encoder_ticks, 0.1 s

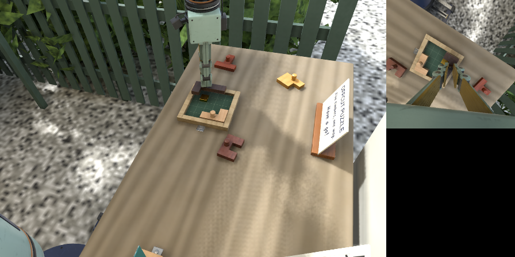R joints 30 45 102 0 34 37, 705 -397 78, -1 0 -100, 92 39 -1, 15. Torso joints 147. Camera 32 -636 675, 59 27 -76, 33 -94 -7
2394,2558,3207,2044,2432,2471,15,147

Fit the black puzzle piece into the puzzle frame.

2396,2561,3212,2049,2420,2465,0,147
